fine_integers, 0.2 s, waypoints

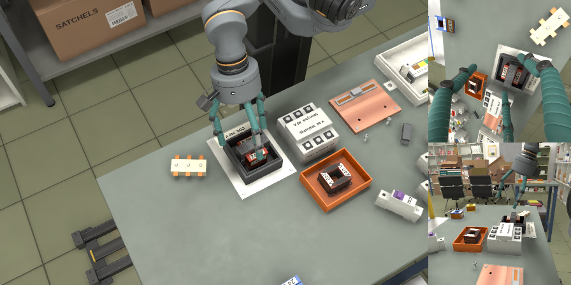R 407 -413 1165, 36 -2 -93, -53 -83 -19, 107. Camera 876 -695 2072, -48 20 -86, 47 88 -5
40673,-41332,116455,-28716,8884,-5500,10696

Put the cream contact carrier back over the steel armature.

36583,-54729,110895,-26893,14930,-5741,11658
